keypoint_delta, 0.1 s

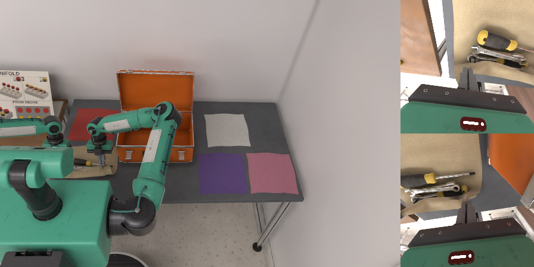R -386 1236 809, 0 95 -32, 100 1 2, 2. L -581 1238 802, 1 94 -33, 100 -1 2, 2. Base. Camera 1329, 6 77 64, 100 -8 0

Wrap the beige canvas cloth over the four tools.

R499508526497495484506495484 L500510525495493484504493484 B500500500
